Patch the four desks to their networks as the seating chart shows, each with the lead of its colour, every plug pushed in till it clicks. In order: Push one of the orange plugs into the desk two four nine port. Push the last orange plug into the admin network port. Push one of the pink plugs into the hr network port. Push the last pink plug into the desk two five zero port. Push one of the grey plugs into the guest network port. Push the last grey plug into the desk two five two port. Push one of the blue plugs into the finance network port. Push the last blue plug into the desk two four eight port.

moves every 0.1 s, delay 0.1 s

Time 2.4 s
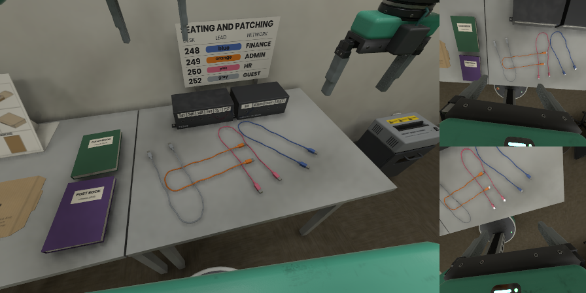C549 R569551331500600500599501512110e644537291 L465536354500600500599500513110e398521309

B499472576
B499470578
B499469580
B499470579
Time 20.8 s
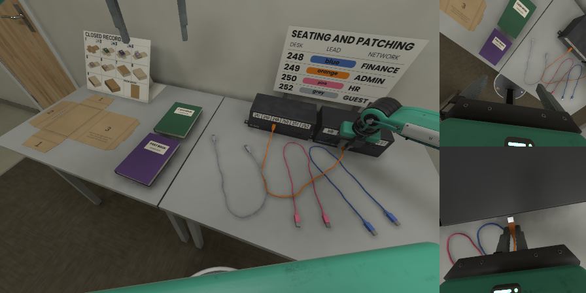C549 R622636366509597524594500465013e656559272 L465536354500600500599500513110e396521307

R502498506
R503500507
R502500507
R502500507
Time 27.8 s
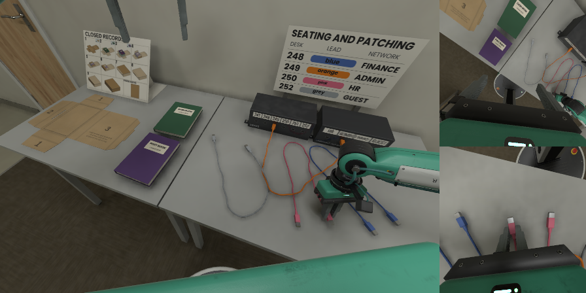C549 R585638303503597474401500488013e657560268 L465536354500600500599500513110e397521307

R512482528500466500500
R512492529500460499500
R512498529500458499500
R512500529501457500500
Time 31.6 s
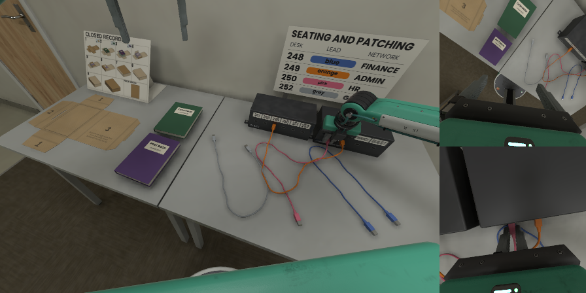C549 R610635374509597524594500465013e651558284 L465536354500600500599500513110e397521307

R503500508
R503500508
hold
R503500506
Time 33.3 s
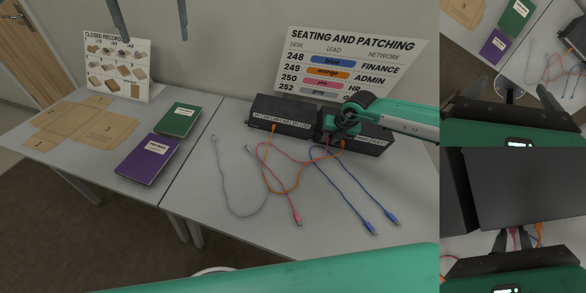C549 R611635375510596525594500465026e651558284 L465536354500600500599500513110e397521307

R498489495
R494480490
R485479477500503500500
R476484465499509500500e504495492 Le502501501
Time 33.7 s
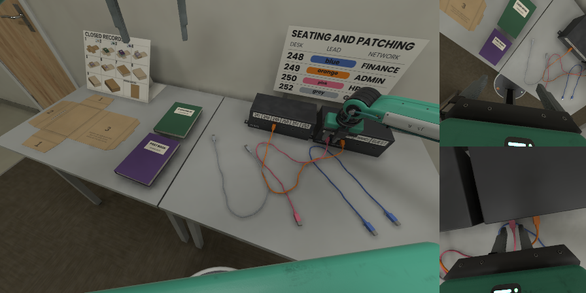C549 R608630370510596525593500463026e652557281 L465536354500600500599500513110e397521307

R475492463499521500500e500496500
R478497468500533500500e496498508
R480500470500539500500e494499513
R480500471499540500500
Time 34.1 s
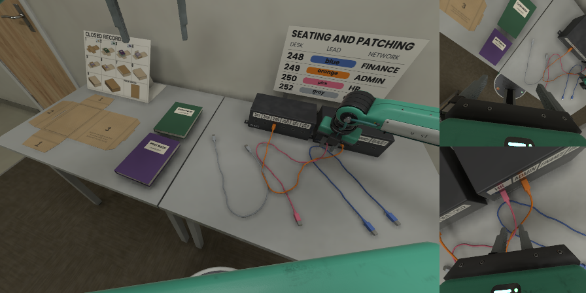C549 R599628358517596520575500434026e653556281 L465536354500600500599500513110e397521307

R481499470499539500500
R480499470500539500500
R480499470500540500500
R480500471500540500500
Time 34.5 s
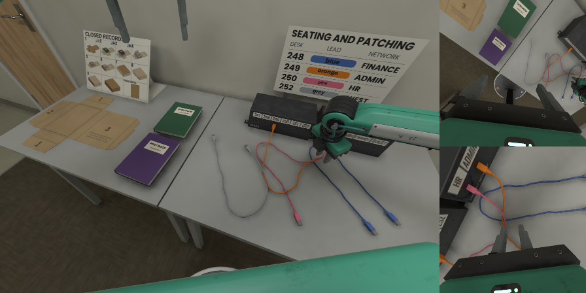C549 R590628344526597505520500402026e649556288 L465536354500600500599500513110e397521307

R480500471499540500500e492499514 Le501502501
R479499470499540500500e494499512
R478498470500539500500e494501509
R478499470500539500500e495502507
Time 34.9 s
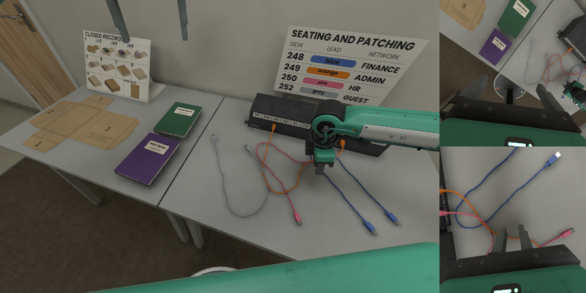C549 R583628334525597492470500405026e647557291 L465536354500600500599500513110e397521307

R478500470500540500500e496502506
R478500471500540500500
R477499471499540500500
R477499471499540500500
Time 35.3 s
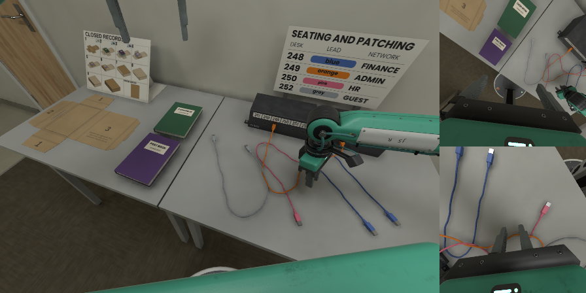C549 R573628322517597480423500436026e646557293 L465536354500600500599500513110e397521307

R475500469500539500500
R475502468500536500500
R479506472500523500500e498502503
R486511478500510500500
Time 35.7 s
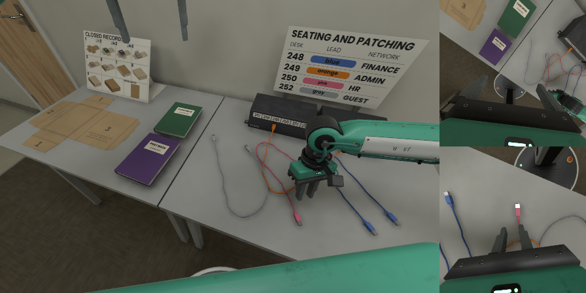C549 R563629310504597475401500484026e646560292 L465536354500600500599500513110e397521307

R492511487
R497509493
R500505497
R500502499
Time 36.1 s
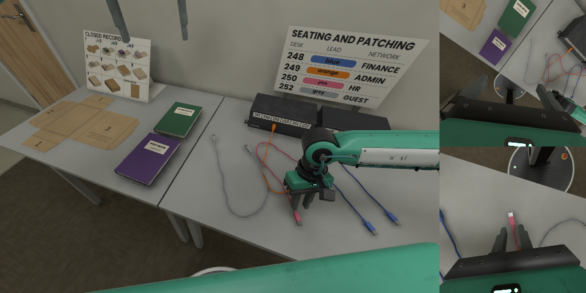C549 R561634305504597474401500488026e646561294 L465536354500600500599500513110e397521307

hold
hold
hold
R500509497
R501519496
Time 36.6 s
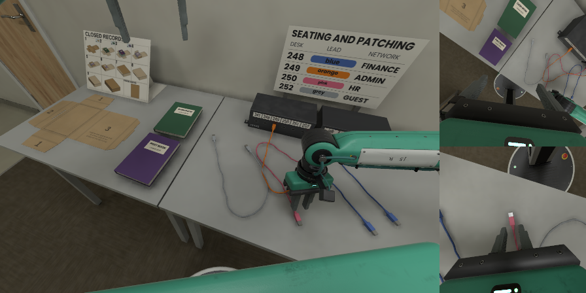C549 R561634305503597474401500488026e646561293 L465536354500600500599500513110e397521307

R501523495500500501500
R500521494
R500515495
R500508497
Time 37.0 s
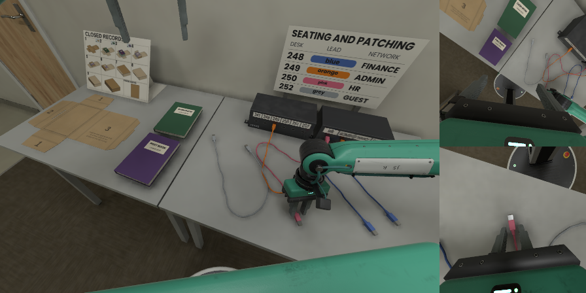C549 R561644303503597474401500488026e645565293 L465536354500600500599500513110e397521307

R499502498
hold
R499500499
R499500499499500500474
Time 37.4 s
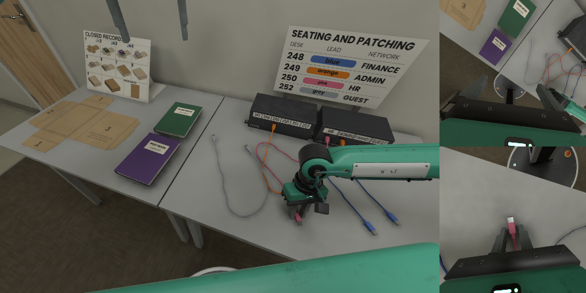C549 R562645303503597475401500488026e645565293 L465536354500600500599500513110e397521307

hold
hold
hold
hold
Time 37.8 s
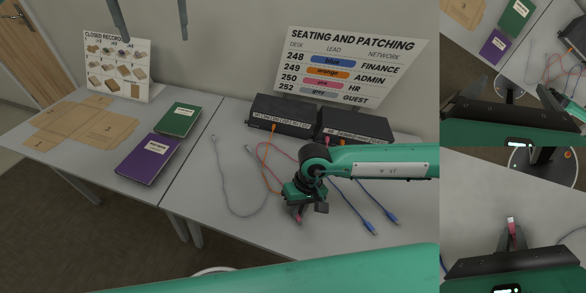C549 R562645303503596474401500488013e645566293 L465536354500600500599500513110e397521307

R499500499
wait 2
R499489499
R499477501501499500500
R501470513501490500500
R502471527500478499500e491486516
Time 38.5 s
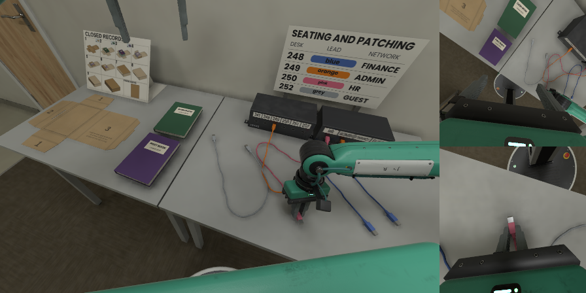C549 R562639304503597475401500486013e646563293 L465536354500600500599500513110e397521307

R502482535500468499500e484489524
R502493537500461500500e482491525
R503499535500459500500
R503499535501458500500
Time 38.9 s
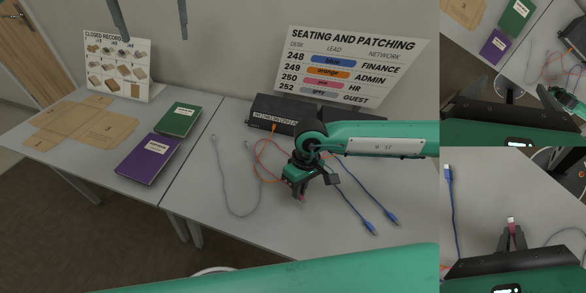C549 R563633316513596477415499448013e641559300 L465536354500600500599500513110e397521307

R502499536501457500500
R501499537501457500500
R501500537501458500500e490495512
R500500537501458500500e491494510
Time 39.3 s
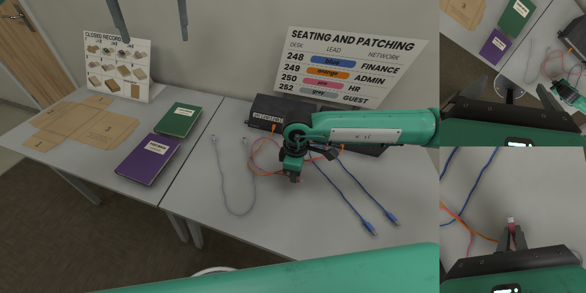C549 R564633332524596489461499408013e635559307 L465536354500600500599500513110e397521307

R500499537501458500500e494495507
R500499537501458500500e495496505
R500499537501458500500e497496503
R499499536500458501500e499497501
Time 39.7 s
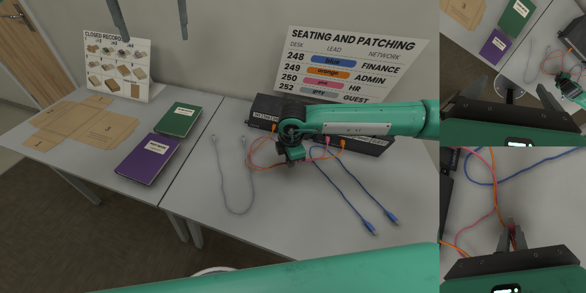C549 R564633348526596505521499402013e632556310 L465536354500600500599500513110e397521307

R498499537500457501500e499496501
R498500536501458500500
R499500538501458500500
R500501539501461500500
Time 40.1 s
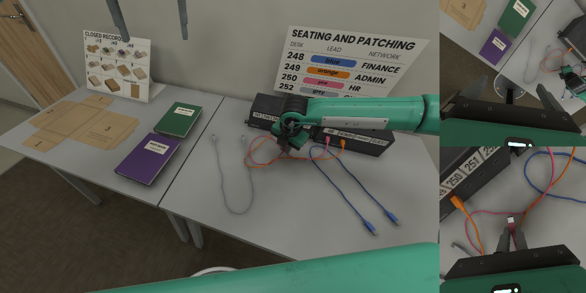C549 R564633363518597518573499432013e632554310 L465536354500600500599500513110e397521307

R503502536501475500500
R505503530501489500500
R505502522
R504501515
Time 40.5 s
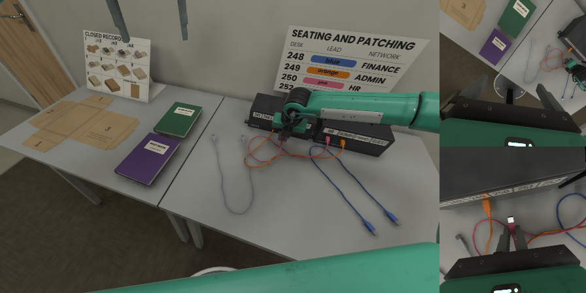C549 R566635378510597524593500464013e631555311 L465536354500600500599500513110e397521307

R503499509
R502499505
R501498502
R500499500
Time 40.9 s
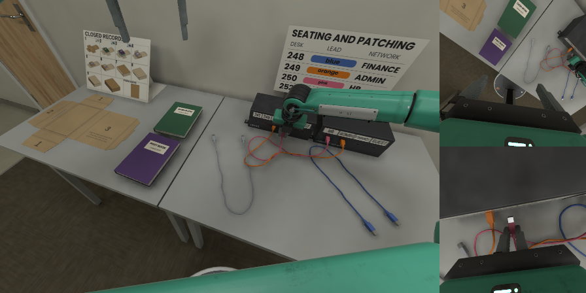C549 R567635384509597524594500465013e630556312 L465536354500600500599500513110e397521307

hold
hold
hold
R499498501500499500500
R499498503
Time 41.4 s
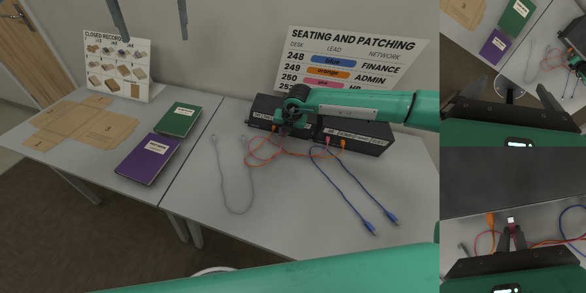C549 R567635384509597524594500465013e630556312 L465536354500600500599500513110e397521307

R500498507
R502498510
R503498509
R502499507
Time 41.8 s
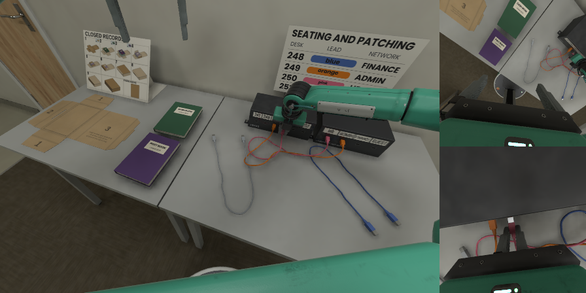C549 R568635387509597524594500465013e629556313 L465536354500600500599500513110e397521307

R502499506
R502500506
R502500506
R503500507e495497504
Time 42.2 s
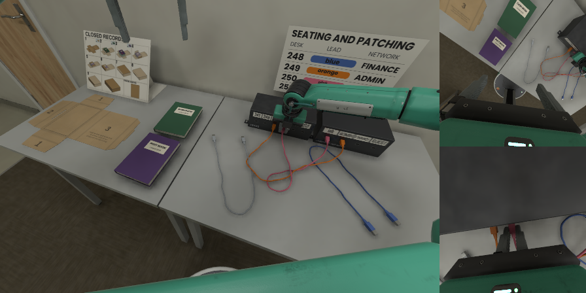C549 R569635390509597524594500465013e628556314 L465536354500600500599500513110e397521307

R503500509e496499504
R503500509e496501503
hold
R503500507
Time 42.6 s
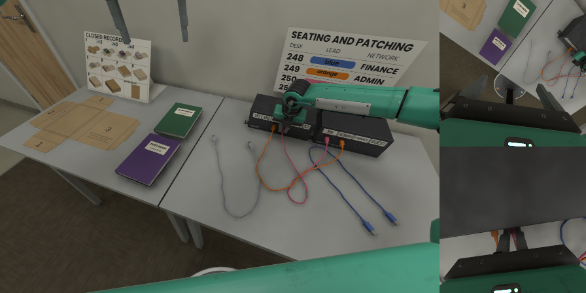C549 R569635391509597523594500465013e627556316 L465536354500600500599500513110e397521308

hold
hold
R501500502
R499500498
R499500497
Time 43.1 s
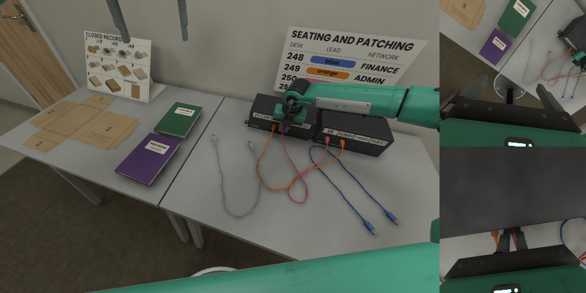C549 R569635391509597523594500465013e627556315 L465536354500600500599500513110e397521308

hold
hold
hold
R499500498499500500515
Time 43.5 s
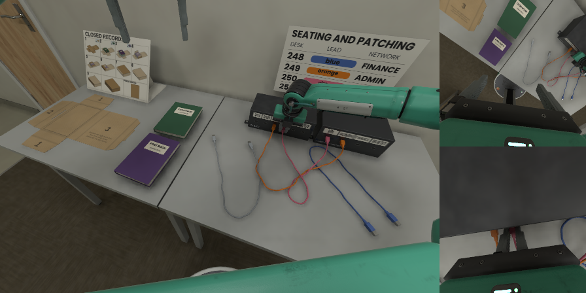C549 R569635390509596525594500465013e628556314 L465536354500600500599500513110e397521307

R499500498499500500513
hold
hold
hold
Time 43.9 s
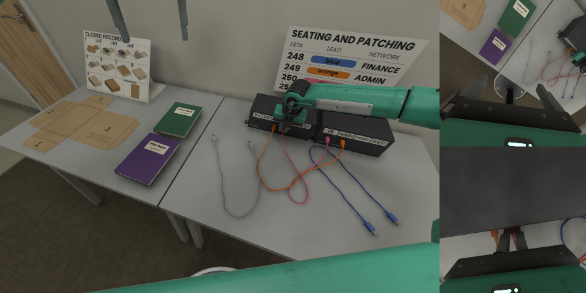C549 R569635390509597524594500465013e627556314 L465536354500600500599500513110e397521307

hold
R499497498
R497489495
R494481492
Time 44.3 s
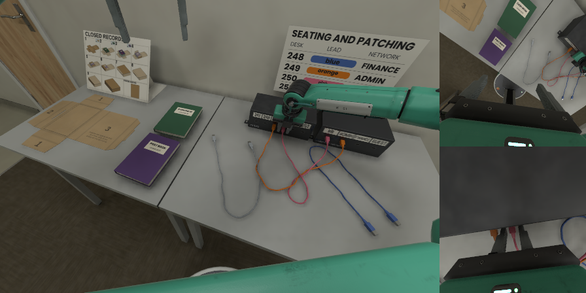C549 R569635390509597524594500465026e627556314 L465536354500600500599500513110e397521307

R484480487500497500500
R473485482500494500500
R468491483500490500500
R470496485500486500500
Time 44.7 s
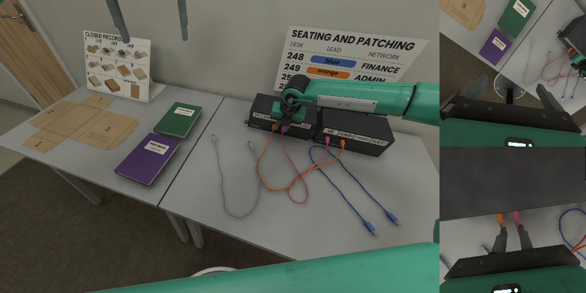C549 R563629385508597524595500469026e627553314 L465536354500600500599500513110e397521307

R471499486500483500500e490498508
R472500486500483500500e490498508
R472500486500483500500e490499508
R472501486500483500500
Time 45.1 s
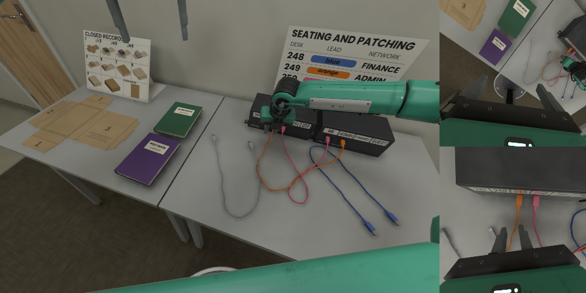C549 R549628379502597526600500494026e624552317 L465536354500600500599500513110e397521307

R471502486500483500500
R473504488500484501500
R479507492500488501500
R487510496500492500500
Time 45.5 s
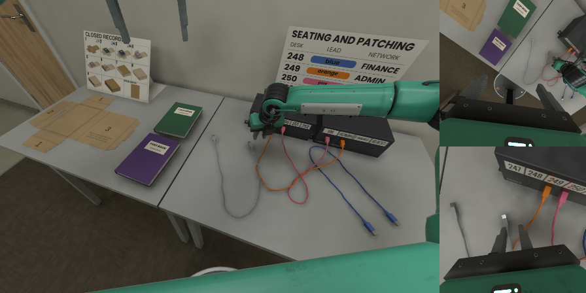C549 R539630375496597525599500516026e621553320 L465536354500600500599500513110e397521307

R493510499
R497508500
R499504500
R500502500
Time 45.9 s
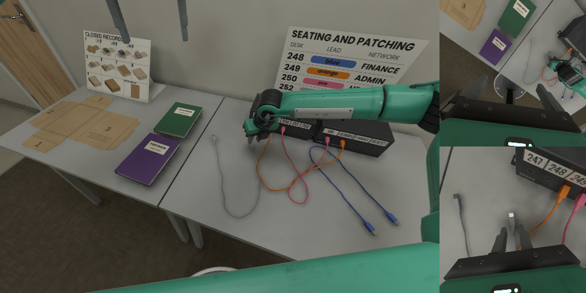C549 R535634374494597525597500523026e618555321 L465536354500600500599500513110e397521307

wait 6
R500499499
hold
hold
R499509501500501500500
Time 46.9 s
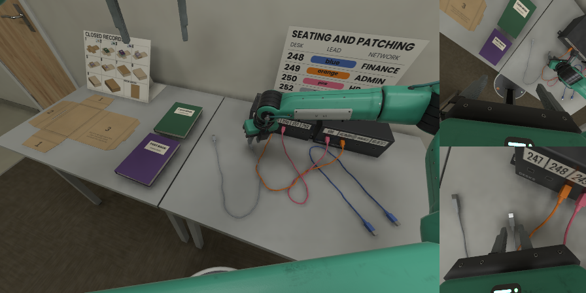C549 R535635374494597525597500523026e618556321 L465536354500600500599500513110e397521307

R498519502500502500500
R498524503500502500500
R499520504501502500500
R499515503
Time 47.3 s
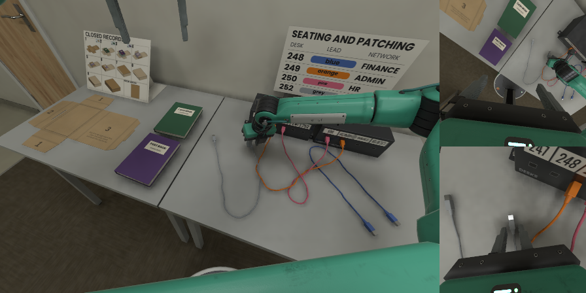C549 R535641375495597525598500521026e617559323 L465536354500600500599500513110e397521307

R499508502
R499503500
hold
hold
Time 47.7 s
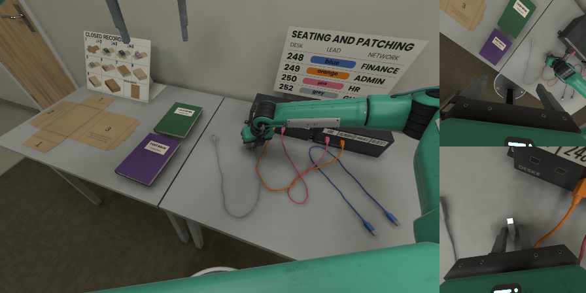C549 R535645377495596526598500519026e615561324 L465536354500600500599500513110e397521307

R500502500500500500474
hold
hold
hold
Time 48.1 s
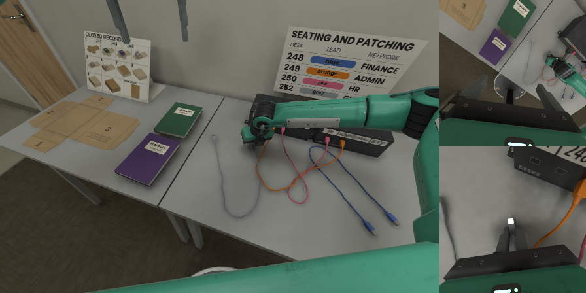C549 R535645377496597526598499519013e615561324 L465536354500600500599500513110e397521307

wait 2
R500491499
R502478499500501500500e503487499
R510464497500503500500
R522459493500505500500
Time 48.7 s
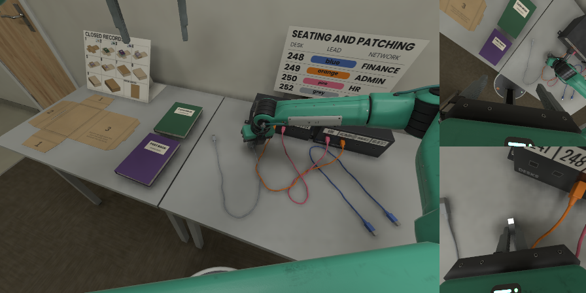C549 R535641377496597526598500519013e616559323 L465536354500600499599500513110e397521307

R537470488500506500500
R548487485500507500500
R553497484500507500500
R554500483499507500500
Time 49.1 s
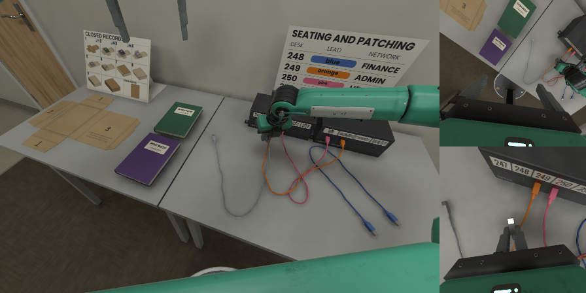C549 R549629373497596526599500511013e629553313 L465536354500600500599500513110e397521307

R553500483499507500500e532501463
R554500483500508500500e529500462
R553499484500508499500
R553499484500507499500
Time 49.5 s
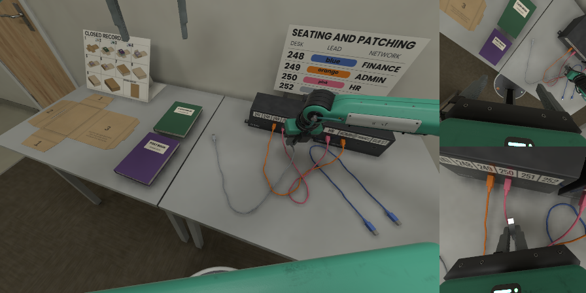C549 R572629366500597526600500500013e643553297 L465535354500600500599500513110e397521307

R553501483500507500500
R553500484500507500500
R553500484500507499500
R553499484500507499500
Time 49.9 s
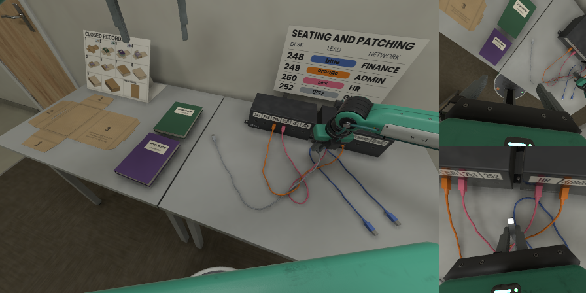C549 R595630359502597526599501490013e654556278 L465536354500600500599500513110e397521307

R553499483500508500500
R554499483500508500500
R553500484500507499500
R554500484500507499500
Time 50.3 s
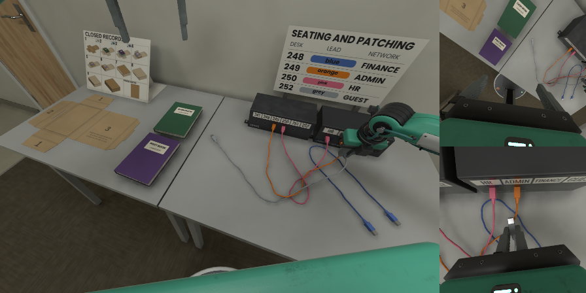C549 R620630352505597525597500478013e660559255 L465536354500600500599500513110e397521307

R553501486500507500500
R551503491500507500500
R538508502500506499500
R523511513500504499500
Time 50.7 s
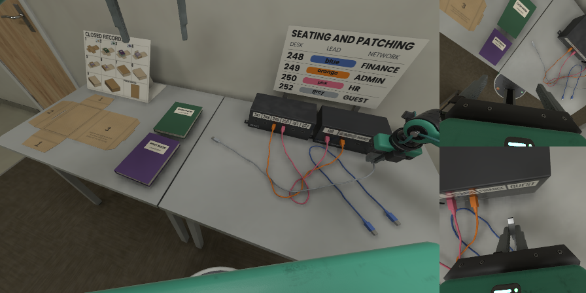C549 R640632347507597525595501469013e661559246 L465536354500600500599500513110e397521307

R511508517
R505503513
R502499508
R501498505
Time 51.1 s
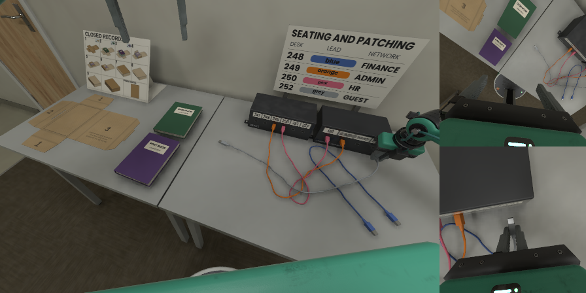C549 R647635352509597524594500466013e661559251 L465536354500600499599500513110e397521307

R501498503
R500499501
hold
hold
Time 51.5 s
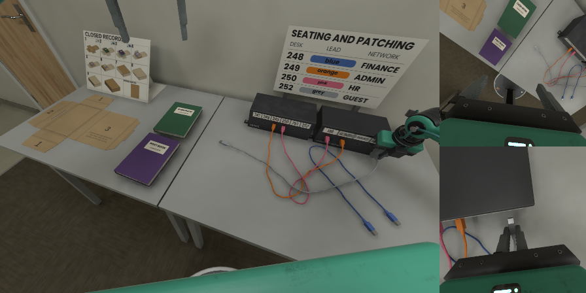C549 R648635354509597524594500466013e661559253 L465536354500600500599500513110e396521307

hold
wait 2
R500498501504501499500
R501498503507501498500
R501499502507500497500
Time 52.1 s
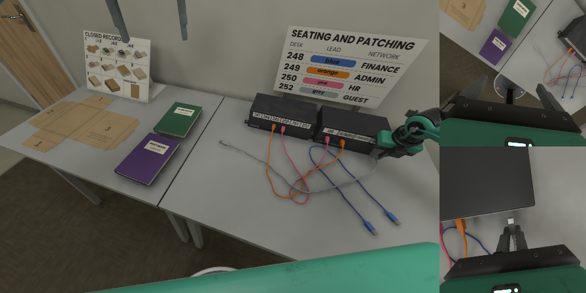C549 R648635355510596526594500465013e661559252 L465536354500600500599500513110e397521307

R500499501505500498500
R500499501503500499500
R500499502
R501499503
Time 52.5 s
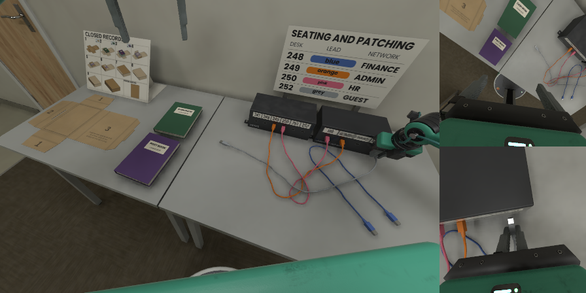C549 R648635356512594533594500465013e661559250 L465536354500600500599500513110e397521307

R501498504
R501498504
R501498505
R502499505
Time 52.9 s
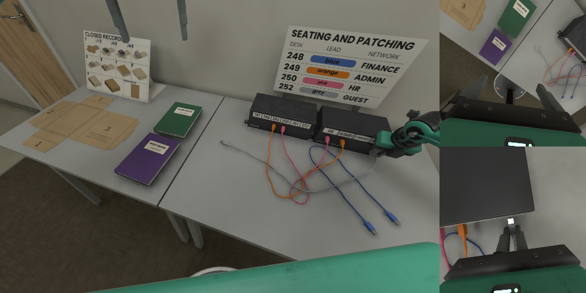C549 R649635358512593533594500465013e661559252 L465536354500600500599500513110e397521307

R502499505
R502498506
R502499507
R503499507
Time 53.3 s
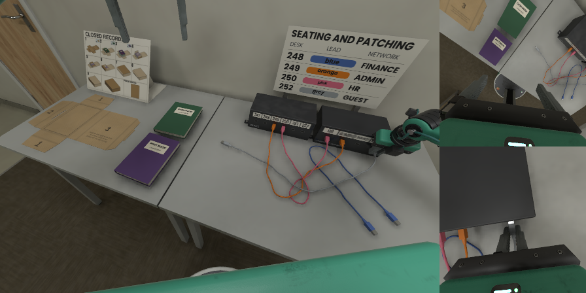C549 R650635360512594533594500465013e661559254 L465536354500600500599500513110e397521307

R503499508
R503499507
hold
hold
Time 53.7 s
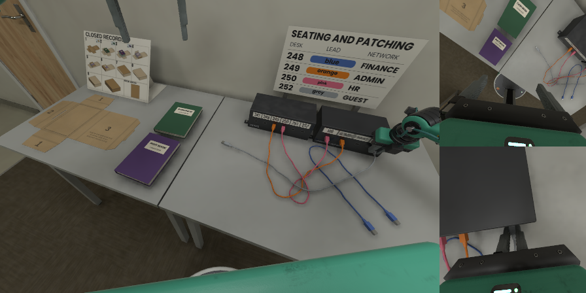C549 R650635362512594532594500465013e660559256 L465536354500600500599500513110e397521308

R500499501
R499499498
hold
R499499498
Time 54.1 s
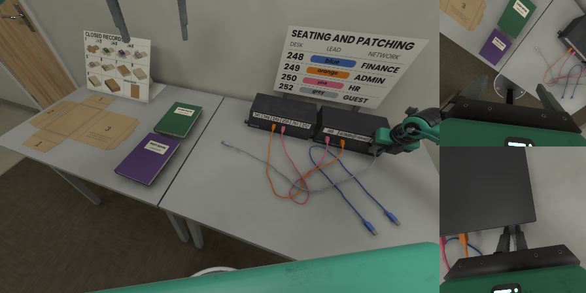C549 R650635361513594533594500465013e660559255 L465536354500600499599500513110e397521307

hold
hold
R499499498500500500515
R499499498500500500514
